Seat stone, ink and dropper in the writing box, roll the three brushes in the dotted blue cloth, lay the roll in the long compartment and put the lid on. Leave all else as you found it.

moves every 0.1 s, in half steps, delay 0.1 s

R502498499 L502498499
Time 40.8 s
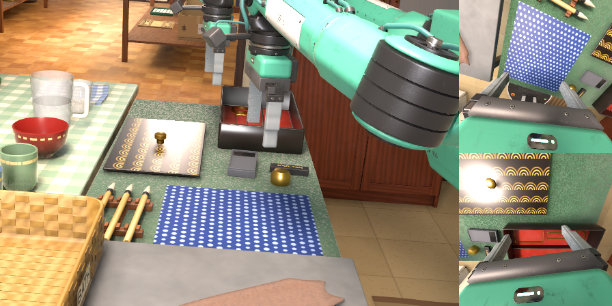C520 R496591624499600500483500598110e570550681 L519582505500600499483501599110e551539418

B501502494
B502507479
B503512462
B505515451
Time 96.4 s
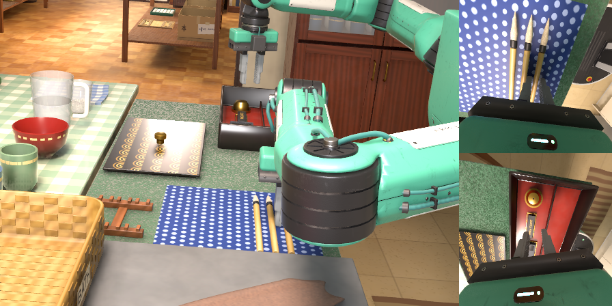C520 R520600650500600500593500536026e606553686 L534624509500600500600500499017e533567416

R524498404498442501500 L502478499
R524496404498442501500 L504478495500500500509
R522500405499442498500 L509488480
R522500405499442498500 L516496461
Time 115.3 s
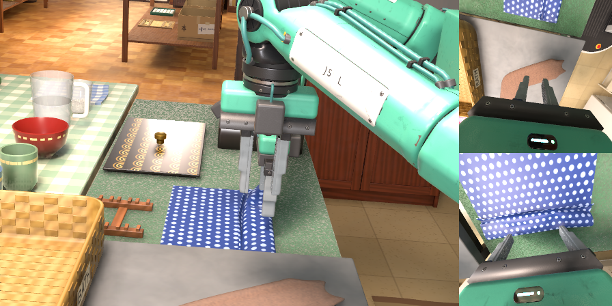C520 R525614510499600500501500600100e530521595 L516580441500600500600500499028e575551374

R503536501e493516485
R496530500
R491516501
R478506502
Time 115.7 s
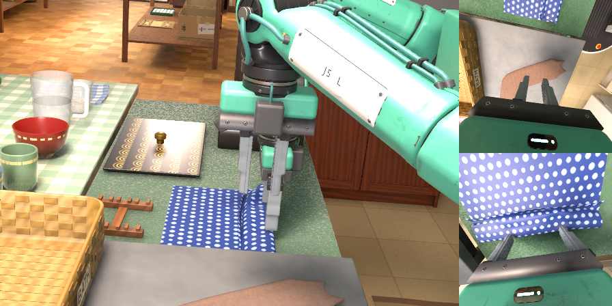C520 R526621509500600500501500600100e529524593 L516580441500600500600500499028e575552374

R463502502
R456502502
R456502502
R456502502
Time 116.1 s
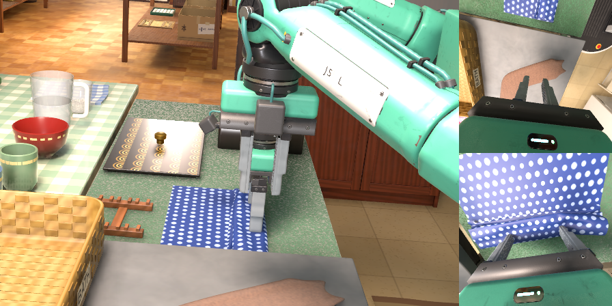C520 R517621509500600500501500600100e528527593 L516580441500600500600500499028e575552374

R459500503e496512498
R471492502
R489480502
R510464501
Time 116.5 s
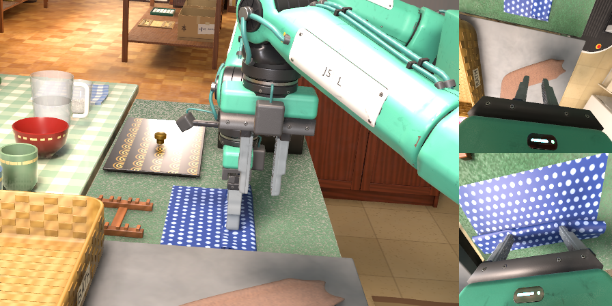C520 R510621510500600501501499600100e527528593 L516580441500600500600500499028e575552374

R530458502
R546476501
R548502500
R530524502e498504489
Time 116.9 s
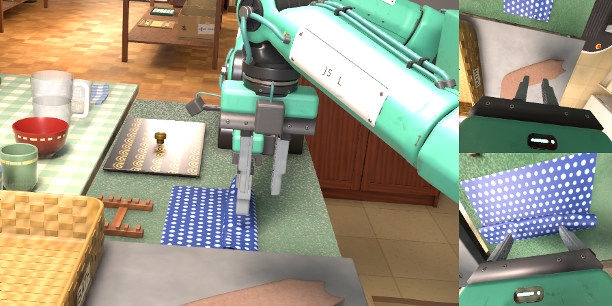C520 R516614510499600500501500600100e529524595 L516580441500600500600500499028e575552374

R510536501
R498530501
R492518503
R478506502
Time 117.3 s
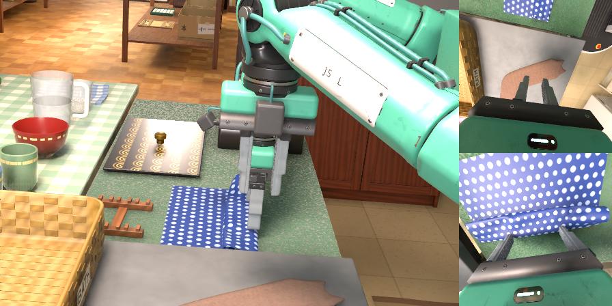C520 R519621510500600500501500600100e528526594 L516580441500600500600500499028e575552374

R462502501
R453502502
R454504503
R456502502e495514496
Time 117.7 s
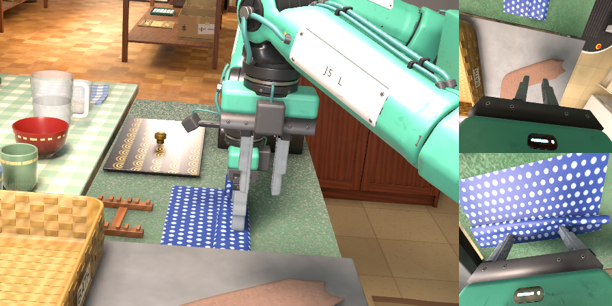C520 R510621509500600500501500600100e527530593 L516580441500600500600500499028e575552374

R457502504e496512493
R471492502
R489480502
R513464501
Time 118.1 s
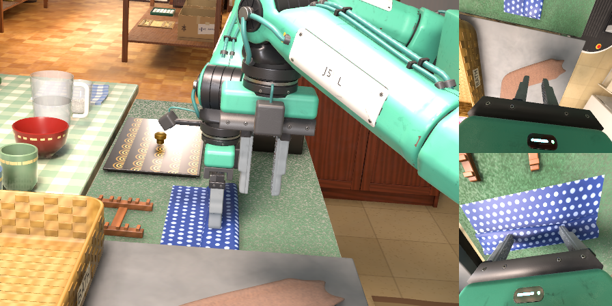C520 R503621510500600501501500600100e527530593 L516580441500600500600500499028e575552374

R527456502
R520470501
hold
R501498502
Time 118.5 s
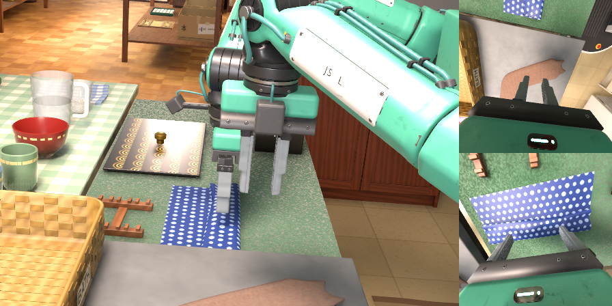C520 R506614510499600500501500600100e528526595 L516579441500600500600500499028e575552374

hold
hold
hold
hold
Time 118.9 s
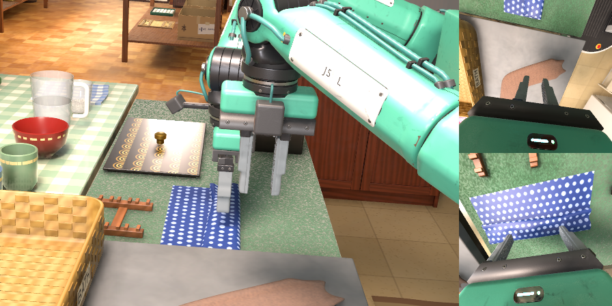C520 R506614510500600500501500600100e528526595 L516580441500600500600500499028e575552374

hold
hold
R531510504
R555522505e502496499
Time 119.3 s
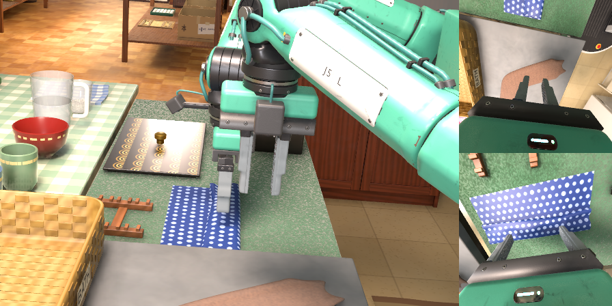C520 R507614510499600500501500600100e528526595 L516580441500600500600500499028e575552374

R541526504
R513526501
R498524501
R489514502
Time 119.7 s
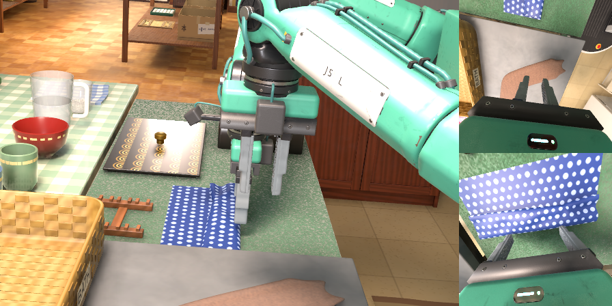C520 R514619510499600500501500600100e528527594 L516580441500600500600500499028e575552374

R475506502
R461502502
R453504502
R452502503e495516492
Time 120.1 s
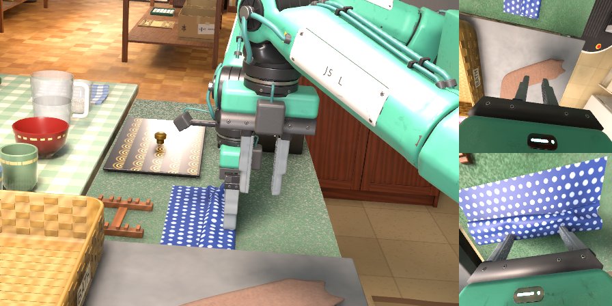C520 R508621510499600500501500600100e527530594 L516580441500600500600500499028e575552374

R452502503e495516492
R453502502e493522493
R471492502e497510495
R489480502
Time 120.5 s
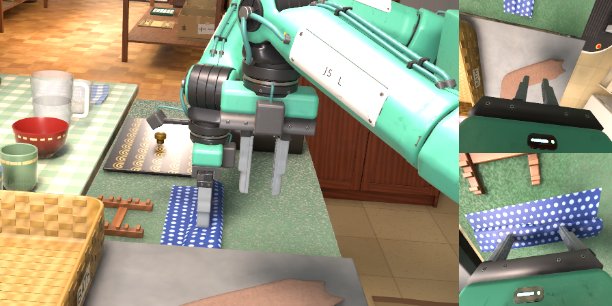C520 R496621510500600501501499600100e526532592 L516580441500600500600500499028e575552374

R511470502
R529468500500498500500
R546484501
R553504501 L501498502
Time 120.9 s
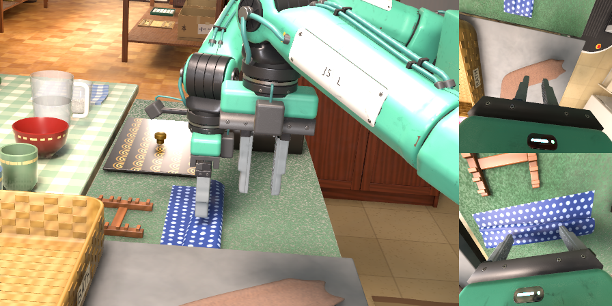C520 R500616510500600500500500600100e527529594 L516580441500600500600500499028e575552374

R534518502e499500498
R511524502e497508495
R498522501
R491516501
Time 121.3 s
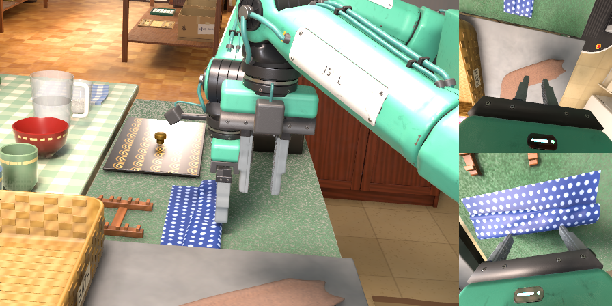C520 R505620510500600500500500600100e527530594 L516580441500600500600500499028e575552374

R475506502
R459504503
R453504502
R451504501
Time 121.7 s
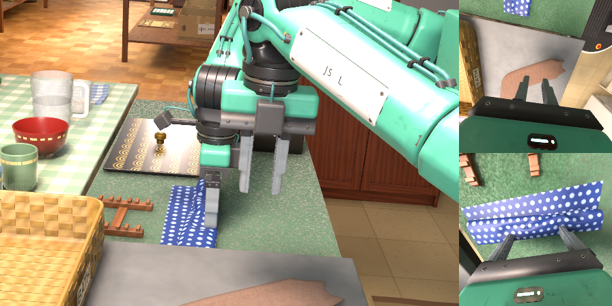C520 R499621510500600501500499600100e526533593 L516580441500600500600500499028e575551374

R451504501e495518484
R456502502
R471494502
R488482503
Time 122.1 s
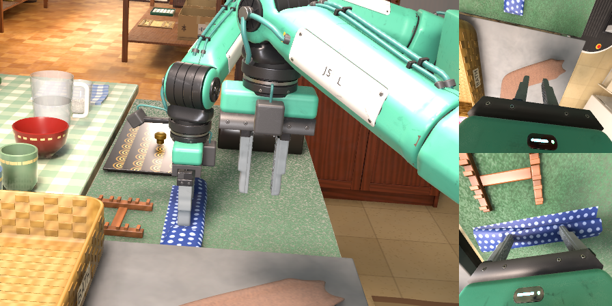C520 R489621510500600501500499600100e525535590 L516580441500600500600500499028e575552374

R510470501
R530466502
R546484501
R553504501e504486507
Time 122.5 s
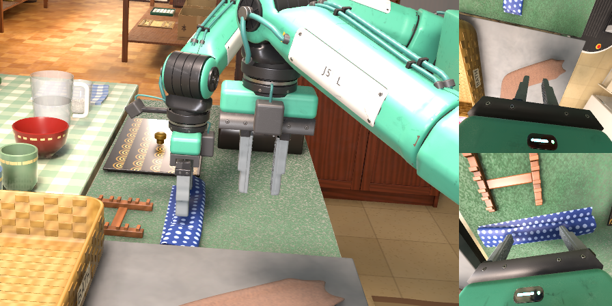C520 R491616510500600500500500600100e526532592 L516580441500600500600500499028e575552374

R534518502
R510524501
R498524501
R492516503
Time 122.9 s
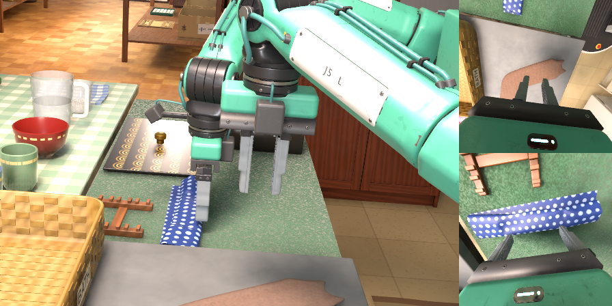C520 R498619510500600500500500600100e526531593 L516580441500600500600500499028e575551374

R475506502
R461504502
R453504502
R451504501e495520484
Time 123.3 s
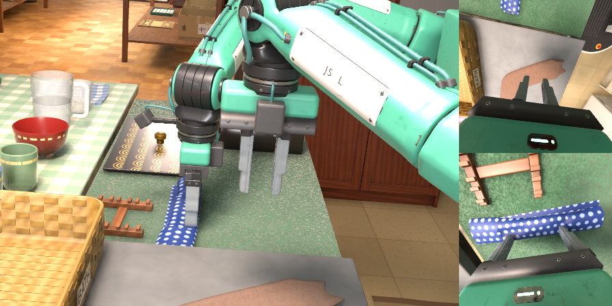C520 R491621510500600501500499600100e525535591 L516580441500600500600500499028e575551374

R452504503e495518482
R454504503
R471494502
R489482502
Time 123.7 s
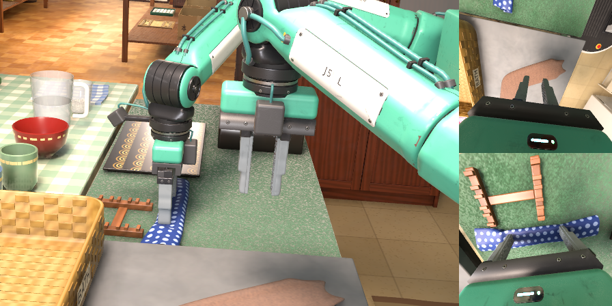C520 R481621510500600501500499600100e524538588 L516580441500600500600500499028e575552374

R510472501
R524468501
R520478501
hold
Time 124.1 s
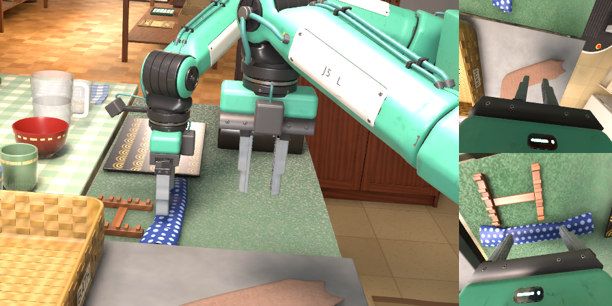C520 R482616510500600500500500600100e525535589 L516580441500600500600500499028e575551374

hold
hold
R504498502500486500460
R504498502500472500460
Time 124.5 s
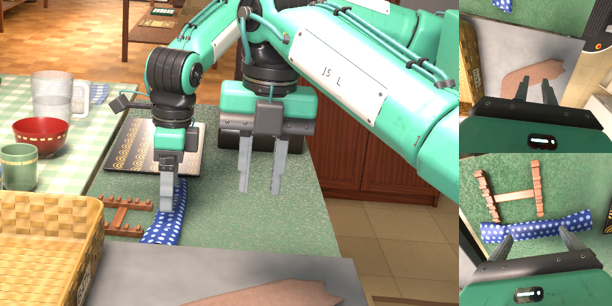C520 R483615510500600500500500600100e525535590 L516580441500600500600500499028e575551374

R503498501498458501474e497508499
R503498501498448501500
R503498501500444500500
R502498503500444500500e497514499
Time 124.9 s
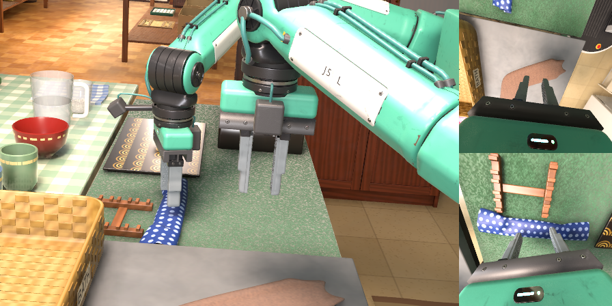C520 R483615510500600500465500594059e525537591 L516580441500600500600500499028e575551374

R501498502498444501500
R503498501498444501500
R503498501500444500500e496514498
R504498502500444500500
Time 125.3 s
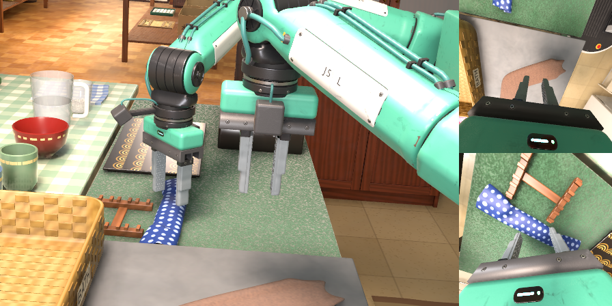C520 R484615510500600500432500574059e524539592 L516580441500600500600500499028e575552374

R503500501500444500500e498510497
R503500501500444500500
R503498501498444501500
R504500502498446501500
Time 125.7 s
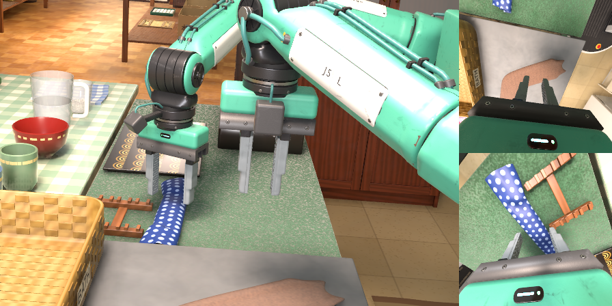C520 R484615510500600500406500533059e524541593 L516580441500600500600500499028e575551374

R504514502500454500500e498514497
R501530502500466500491e496518491
R501536502500480500500
R501532502
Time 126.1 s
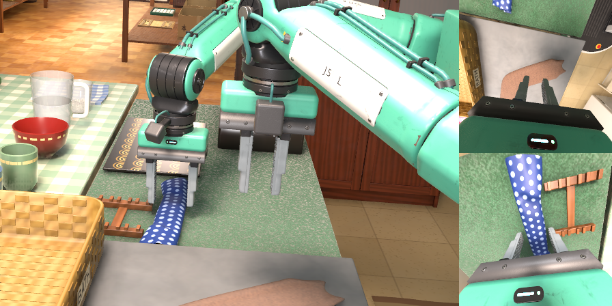C520 R484619510500600500400500504050e524543592 L516580441500600500600500499028e575552374

R503518501
hold
hold
hold
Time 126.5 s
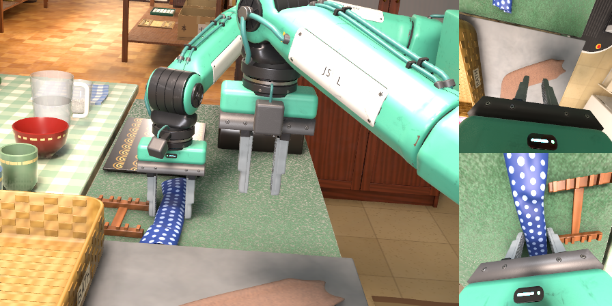C520 R484624510500600500400500501050e523546592 L516580441500600500600500499028e575552374

R501498502500500500497
hold
R501498502498500501497
hold
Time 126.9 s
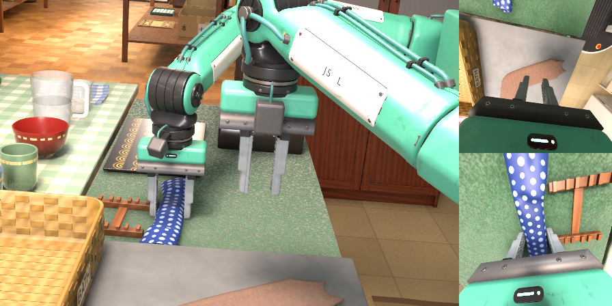C520 R484624510500600500400500501044e523546592 L516580441500600500600500499028e575552374

R502498503500500500497
hold
R503498501500500500497
hold
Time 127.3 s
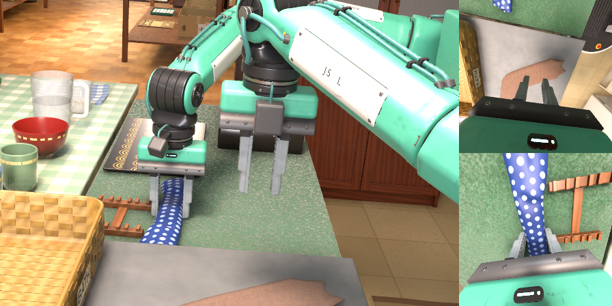C520 R484624510500600500400500501041e523546592 L516580441500600500600500499028e575552374

R501498502500500500497
hold
R501498502500500500497
hold
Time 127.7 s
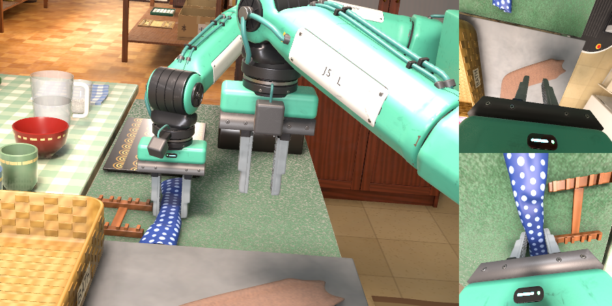C520 R484624510500600500400500501033e523546592 L516580441500600500600500499028e575552374

R503498501500500500497
hold
R501498502498500501497
hold
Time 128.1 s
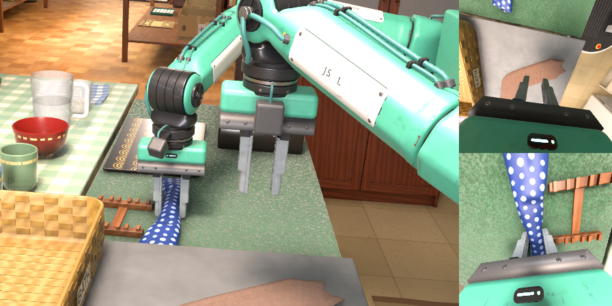C520 R484624510500600500400500501027e523546592 L516580441500600500600500499028e575552374

R502498503500500500497
R501494502
R501490502500500500497
R501490502
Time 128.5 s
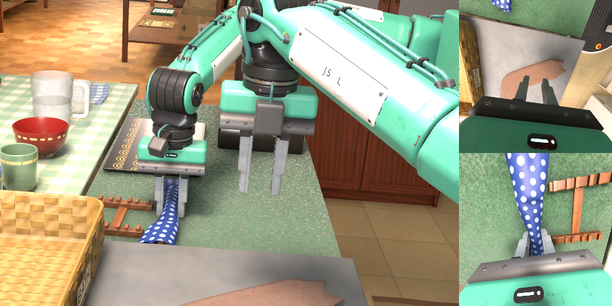C520 R484623510500600500400500501023e523546592 L516580441500600500600500499028e575552374

R501490502
hold
R503496501500500500497
R503498501500500500496
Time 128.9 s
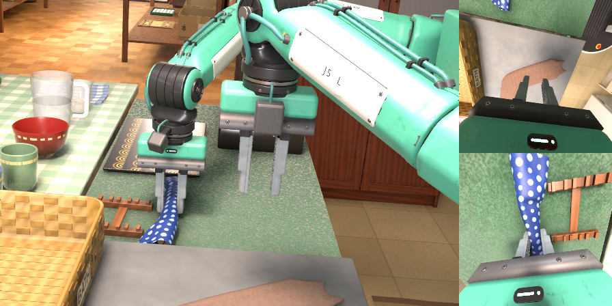C520 R484622510500600500400500501022e523545592 L516580441500600500600500499028e575552374

hold
R501498502500500500497
hold
R501500502500500500497
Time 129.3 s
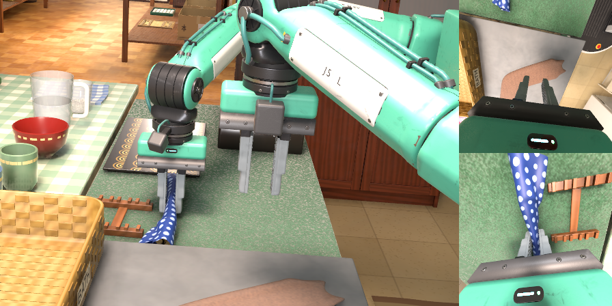C520 R484622510500600500400500501015e523545592 L516580441500600500600500499028e575552374

hold
hold
hold
hold
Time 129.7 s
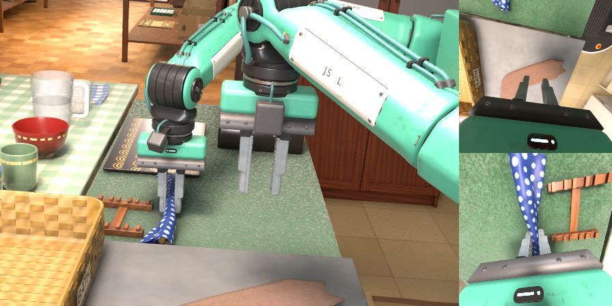C520 R484622510501600500400501501013e523546592 L516580441500600500600500499028e575552374

R504494502
R504484502
R501464502
R501440502499500503500e504468500
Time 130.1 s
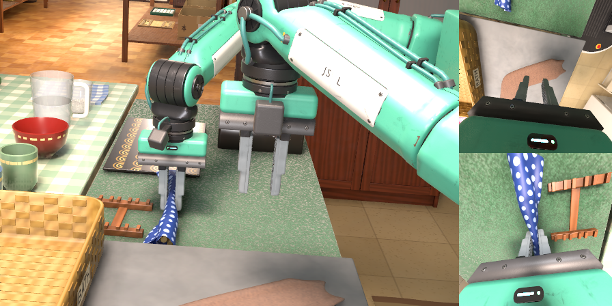C520 R484619510501600500400501501013e523545593 L516580441500600500600500499028e575552374

R501416502e508456502
R503404508e510454505
R513414532e512458530
R525430560e516460558
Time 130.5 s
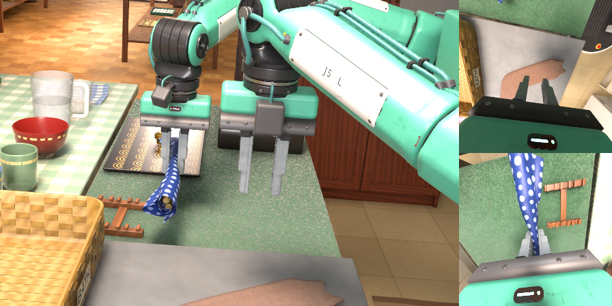C520 R485602511499600500400499501013e525536594 L516580441500600500600500499028e575552374

R533458581e519474581
R539484594e522488593
R541496597e526494592
R541498597e531498592
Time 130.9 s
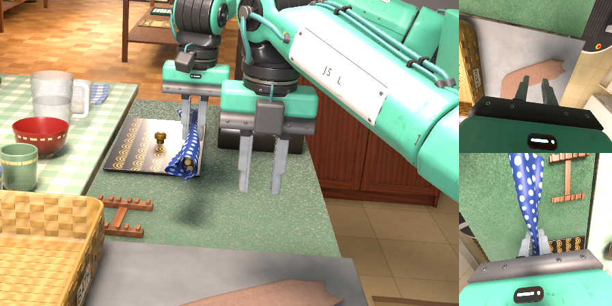C520 R492594529499600500400499501013e530529612 L516580441500600500600500499028e575551374

R541500597e535502592
R540500598e540506591
R540500598e545506588
R541500597e550506585
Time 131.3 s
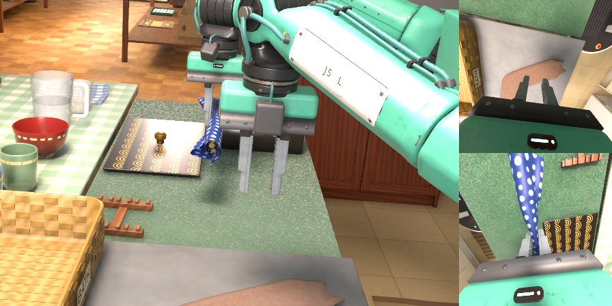C520 R502594553499600500400499501013e542529638 L516580441500600500600500499028e575551374

R542500599e557510585
R541500597e559516581
R540498598e564516578
R540498598e570518576
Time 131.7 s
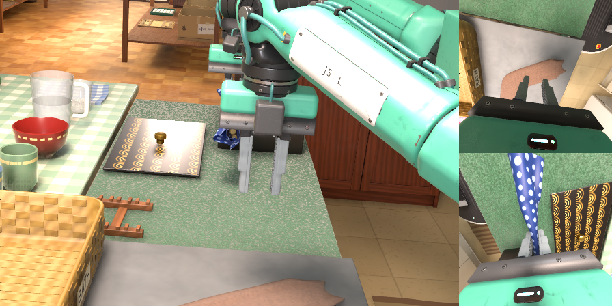C520 R510594572499600500400499501013e552531652 L516580441500600500600500499028e575552374

R541500597e574522571
R541500597e579526568
R541498597e583530563
R540498595e584534556
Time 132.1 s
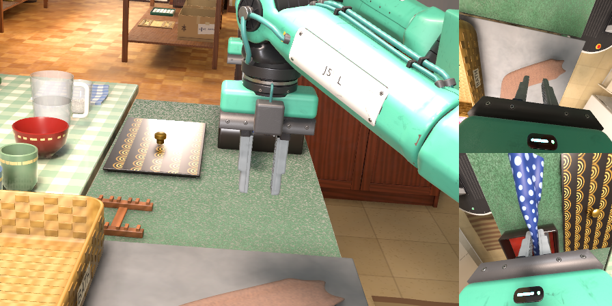C520 R519595593500600499400500501013e570535669 L516580441500600500600500499028e575552374

R541498597e587538551
R540500595e588538543
R540498595
R540498595
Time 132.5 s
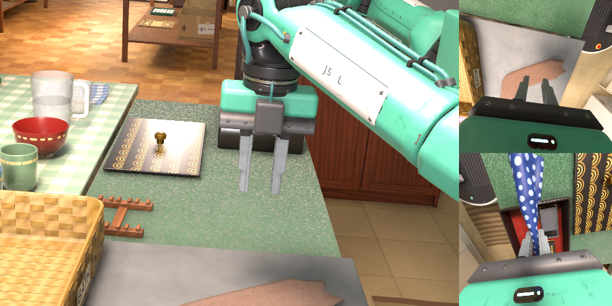C520 R529595617500600499400500501013e596546683 L516579441500600500600500499028e575552374

R540498595
R540498591
R531498573
R521498551
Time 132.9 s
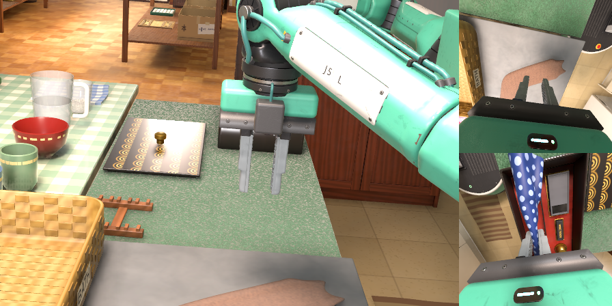C520 R536595634500600499400500501013e611555686 L516579441500600500600500499028e575552374

R510498527
hold
R502498499
hold
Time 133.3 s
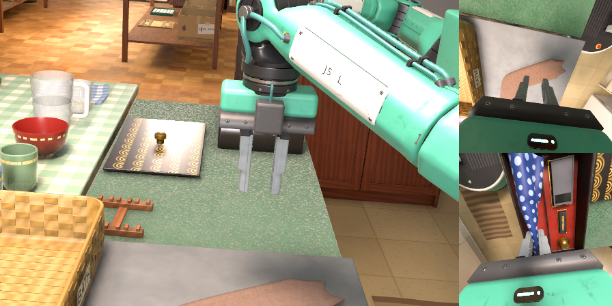C520 R538595639500600499400500501013e617558687 L516580441500600500600500499028e575552374

hold
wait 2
R501498497
hold
hold
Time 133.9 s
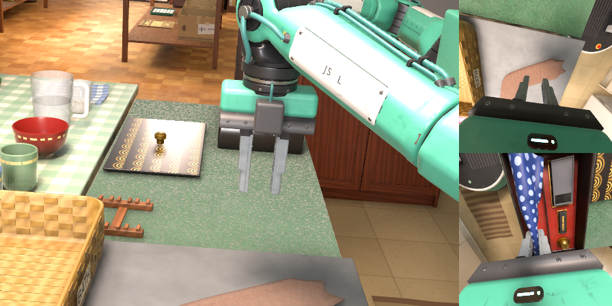C520 R538595639500600500400500501013e617558687 L516580441500600500600500499028e575552374

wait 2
R501520502
R501544502
R500566500
R500580500501498502500
